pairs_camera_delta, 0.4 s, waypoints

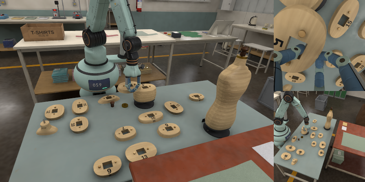R -27 -7 935, -1 90 44, 33 42 -85, 19, tips 0 -40 146, 5 3 146, -5 3 146. Base. Camera 635, 3 -87 -49

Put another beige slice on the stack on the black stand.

position x=+0 y=-1 z=+0 rotation rx=+0.1 ry=+0.1 rz=+0.1 grip=+8 thumb thumb_x=+0 thumb_y=+22 thumb_z=-7 index index_x=-24 index_y=-14 index_z=-21 middle middle_x=+24 middle_y=-13 middle_z=-20 | base forward=-7 left=+16 turn_left=+0.0
